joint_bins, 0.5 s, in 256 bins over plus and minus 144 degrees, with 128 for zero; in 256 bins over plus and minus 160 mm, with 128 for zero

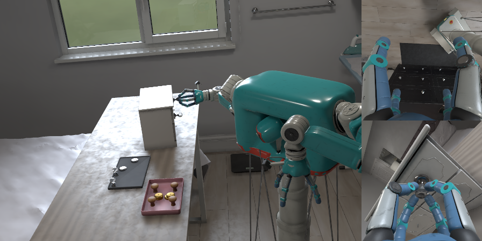R joints -39 25 99 58 122 -73 99, -130 -814 177, 78 -63 0, 8 10 -99, 20, tips 0 -17 123, 16 0 122, 0 16 122, -17 0 122. L joints 68 64 -41 125 -80 109 -16, 373 254 275, -1 2 -100, 0 -100 -2, 126, tips 0 73 123, 73 0 123, 0 -73 123, -73 0 123. Torso joints 519. Base. Camera 1356 894 1065, -59 -69 -41, -72 68 -11

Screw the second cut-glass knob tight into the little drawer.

128 128 127 128 129 128 135 49 128 119 131 140 128 133 128 139 132 115 128 133 128 128 128 128 128 128 128 255 128 128 128 128 128 128 128 128 128 128 128 128 128 128 128 128
